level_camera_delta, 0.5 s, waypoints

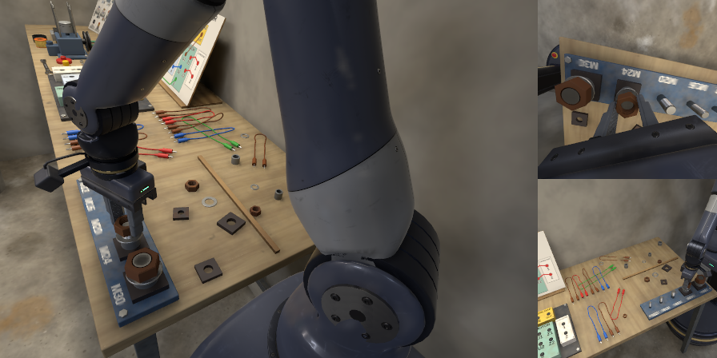R -194 403 367, 0 100 1, -89 -1 45, 35. Base. Camera 483, 9 59 80, 99 -15 0

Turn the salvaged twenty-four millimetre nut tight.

R500500500499626502465 B500500500
